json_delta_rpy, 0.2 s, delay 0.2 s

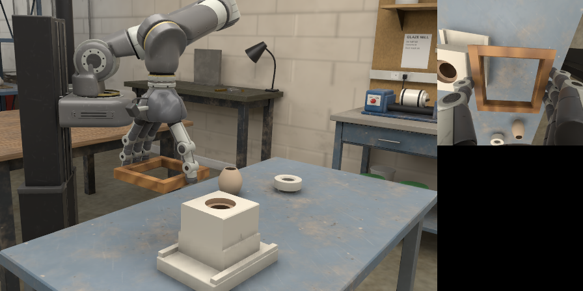R 246 -398 188, 0 0 -100, -72 69 0, 147, tips 0 -86 177, 30 85 179, 0 84 178, -30 84 179. Base. Camera 242 -1331 459, 14 96 -23, 99 -13 3

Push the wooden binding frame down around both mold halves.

{"arm": {"position": {"x": 33.7, "y": -32.6, "z": 3.2}, "rotation": {"roll": -0.2, "pitch": 0.1, "yaw": -2.0}, "grip": 0.86}}
